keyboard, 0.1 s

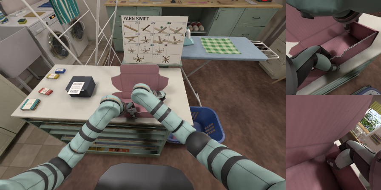R 89 533 385, 11 98 14, 88 -16 44, 2, tips 15 29 102, 18 47 106, 4 41 105. L -41 540 296, 39 90 -21, -4 -21 -98, 0, tips 12 -29 105, 16 -39 103, 4 -40 100. Base. Camera 552, 0 78 63, 100 0 0

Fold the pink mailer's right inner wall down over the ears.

R> x2 thumb 0 -2 2 index 0 3 2 middle 0 1 1
